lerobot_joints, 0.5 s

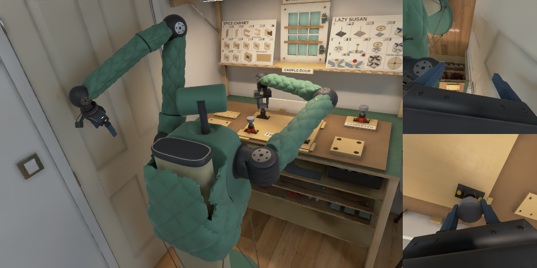R joints 99 18 -96 82 -81 87 -147, 854 61 121, 0 0 -100, -51 86 0, 48. L joints 158 -3 24 135 20 84 13, -120 426 426, 33 12 -94, 6 99 15, 110. Torso joints 576. Base. Camera -765 -585 991, 69 51 -51, 52 -84 -14
{"right_j1.pos": 99.4, "right_j2.pos": 17.6, "right_j3.pos": -96.3, "right_j4.pos": 81.7, "right_j5.pos": -81.1, "right_j6.pos": 87.4, "right_j7.pos": -147.3, "right_grip.pos": 44, "left_j1.pos": 157.5, "left_j2.pos": -3.2, "left_j3.pos": 24.0, "left_j4.pos": 134.6, "left_j5.pos": 20.1, "left_j6.pos": 83.5, "left_j7.pos": 12.6, "left_grip.pos": 100, "t1.pos": 575.5, "forward.pos": 0.0, "left.pos": 0.0, "turn_left.pos": 0.0}

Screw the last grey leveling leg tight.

{"right_j1.pos": 101.1, "right_j2.pos": 17.4, "right_j3.pos": -99.2, "right_j4.pos": 81.8, "right_j5.pos": -78.9, "right_j6.pos": 85.3, "right_j7.pos": -88.4, "right_grip.pos": 35, "left_j1.pos": 157.3, "left_j2.pos": -3.3, "left_j3.pos": 24.1, "left_j4.pos": 134.5, "left_j5.pos": 20.1, "left_j6.pos": 83.7, "left_j7.pos": 12.7, "left_grip.pos": 100, "t1.pos": 574.2, "forward.pos": -0.1, "left.pos": -0.1, "turn_left.pos": 0.0}
